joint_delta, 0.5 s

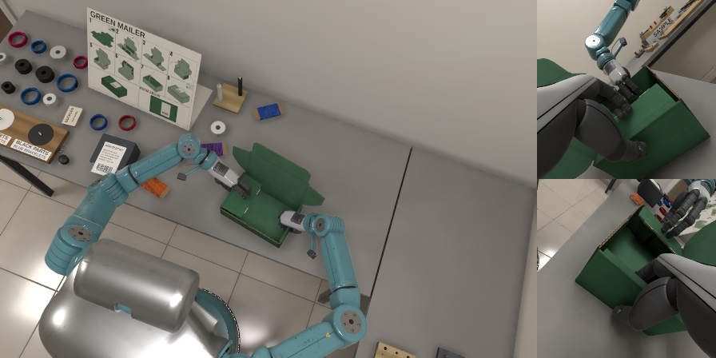R joints 77 35 -85 77 107 -57 -62, 518 -118 19, 0 0 -100, -4 100 0, 3, tips 15 37 123, 22 54 124, 5 55 121. L joints 43 29 -32 90 91 -69 -57, 502 85 76, 5 -39 -92, -11 91 -40, 50, tips 15 -14 124, 21 -80 126, 4 -80 126. Torso joints 273. Base. Camera 146 -209 1381, 32 17 -93, 58 -81 5

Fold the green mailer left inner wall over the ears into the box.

R496499500497501503495497t505531485i498480490m500487492 L562490429510401460597501t500499500m501500500 B500500500
